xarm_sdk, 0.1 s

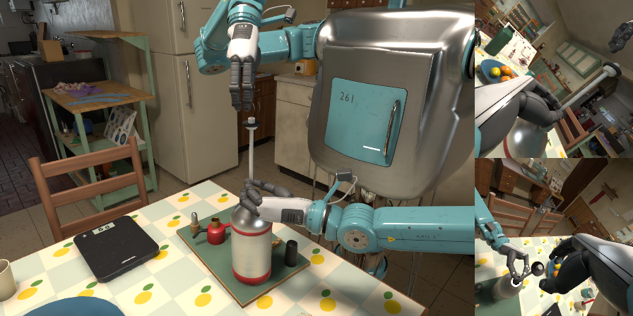R 451 -47 442, 0 0 -100, 77 64 0, 45, tips 15 17 124, 24 77 125, 6 77 125. L 452 -26 262, -14 -99 4, -99 14 0, 2, tips 16 -38 124, 21 -54 125, 4 -55 125. Base. Camera 814 421 594, -53 -73 -42, -80 59 -2
right.set_servo_cartesian([450.7, -46.5, 441.6, 179.9, -0.1, 130.0])
right.set_gripper_position(401)
right.move_thumb(15.1, 16.5, 124.4)
right.move_index(23.6, 76.9, 125.5)
right.move_middle(6.0, 76.8, 125.3)
left.set_servo_cartesian([451.6, -25.7, 262.2, -0.3, -87.8, 82.3])
left.set_gripper_position(16)
left.move_thumb(15.6, -38.0, 123.7)
left.move_index(21.4, -54.4, 125.0)
left.move_middle(3.9, -55.2, 124.6)
base.move(0.0, 0.0, 0.0)

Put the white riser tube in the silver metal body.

right.set_servo_cartesian([450.5, -31.8, 440.4, 179.6, -0.1, 130.0])
right.set_gripper_position(405)
right.move_thumb(15.3, 16.2, 124.4)
right.move_index(23.6, 76.4, 125.6)
right.move_middle(6.0, 77.0, 125.4)
left.set_servo_cartesian([451.7, -25.8, 261.3, 1.5, -87.9, 80.5])
left.set_gripper_position(0)
left.move_thumb(17.0, -53.7, 117.8)
left.move_index(20.2, -42.6, 120.1)
left.move_middle(4.3, -50.2, 122.1)
base.move(-0.2, 0.1, 0.0)
